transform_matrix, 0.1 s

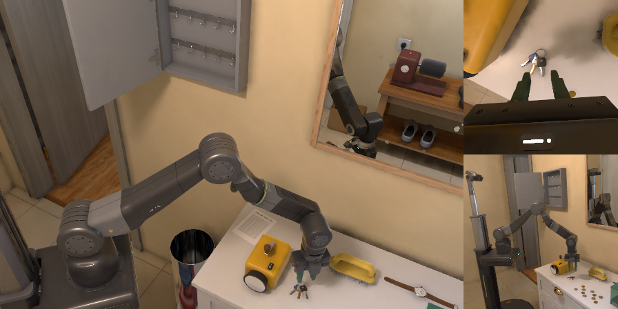R 680 -154 77, 0 0 -100, 100 -5 0, 35. Camera 207 -834 1247, 23 73 -65, 96 -29 2
matrix: 0.050 0.999 -0.002 0.680 0.999 -0.050 -0.005 -0.154 -0.005 -0.002 -1.000 0.077; gripper: 0.035

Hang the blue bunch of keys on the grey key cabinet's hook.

matrix: 0.054 0.999 0.002 0.681 0.999 -0.054 -0.005 -0.153 -0.005 0.002 -1.000 0.057
